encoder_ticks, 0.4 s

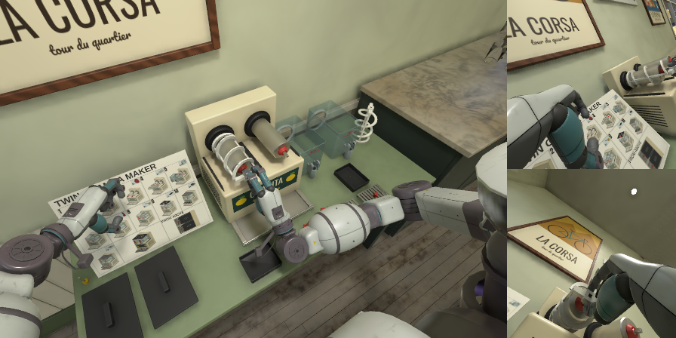R joints 64 27 -83 112 -91 -85 96, 638 54 252, 100 -1 5, -5 -1 100, 16, tips 22 40 153, 30 78 154, 5 74 154. L joints 83 83 -67 102 141 -24 -55, 723 427 263, 34 -39 -86, -73 46 -50, 28, tips 24 -24 133, 25 -92 135, 8 -54 92. Torso joints 433. Base. Camera 191 286 869, 58 -31 -75, -50 -86 -2
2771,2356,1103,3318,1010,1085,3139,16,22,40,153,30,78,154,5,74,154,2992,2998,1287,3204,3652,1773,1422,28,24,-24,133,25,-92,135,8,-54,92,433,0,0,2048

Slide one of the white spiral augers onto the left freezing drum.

2776,2353,1111,3303,1016,1093,3150,1,25,63,145,29,62,148,6,65,149,2992,2998,1287,3203,3652,1773,1422,29,24,-24,133,25,-92,134,8,-54,92,433,0,0,2048
